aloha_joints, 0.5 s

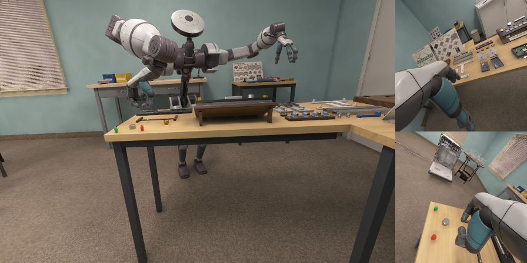R joints 146 34 -130 70 -77 108 -21, 814 -406 841, -5 -4 -100, -68 -73 6, 5, tips 24 40 133, 26 76 135, 9 54 92. L joints 107 110 -54 121 95 -66 16, 520 572 1019, 0 0 -100, -100 0 0, 119, tips 22 14 152, 30 -130 154, 6 -130 154. Torso joints 273. Base. Camera 1595 -401 969, -91 27 -31, 30 95 -5
[1.870, 1.920, -0.944, 2.118, 1.662, -1.145, 0.280, 1.00, 0.022, 0.014, 0.152, 0.030, -0.130, 0.154, 0.006, -0.130, 0.154, 2.542, 0.591, -2.264, 1.227, -1.349, 1.888, -0.359, 0.04, 0.024, 0.040, 0.133, 0.026, 0.076, 0.135, 0.009, 0.054, 0.092, 0.273, 0.000, 0.000, 0.000]

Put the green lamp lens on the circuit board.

[1.870, 1.920, -0.943, 2.117, 1.663, -1.147, 0.279, 1.00, 0.022, 0.014, 0.152, 0.030, -0.130, 0.154, 0.006, -0.130, 0.154, 2.479, 0.622, -2.289, 1.046, -1.436, 1.830, -0.544, 0.04, 0.024, 0.040, 0.133, 0.026, 0.076, 0.135, 0.009, 0.054, 0.092, 0.272, 0.000, 0.000, 0.000]
